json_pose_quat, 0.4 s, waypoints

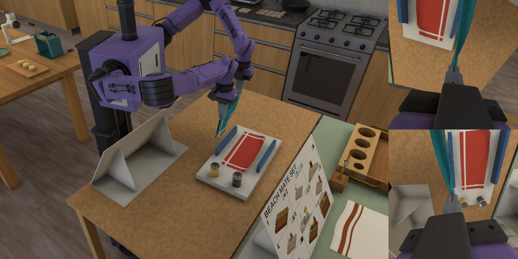R 462 -54 1028, 0 0 -100, 99 -14 0, 2. L 491 161 1028, 0 0 -100, -99 14 0, 2. Base. Camera 653 -1035 1724, -24 75 -61, 95 31 0
{"right": {"position": [0.462, -0.054, 1.028], "rotation": [0.001, -0.755, -0.656, 0.002], "gripper": 0.002}, "left": {"position": [0.491, 0.161, 1.028], "rotation": [0.000, -0.656, 0.754, 0.003], "gripper": 0.002}, "base": [0.000, 0.000, 0.000]}

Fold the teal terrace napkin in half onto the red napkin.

{"right": {"position": [0.461, -0.052, 1.029], "rotation": [0.000, -0.755, -0.655, 0.002], "gripper": 0.000}, "left": {"position": [0.489, 0.162, 1.028], "rotation": [0.001, -0.656, 0.755, 0.001], "gripper": 0.000}, "base": [0.021, -0.001, -0.105]}
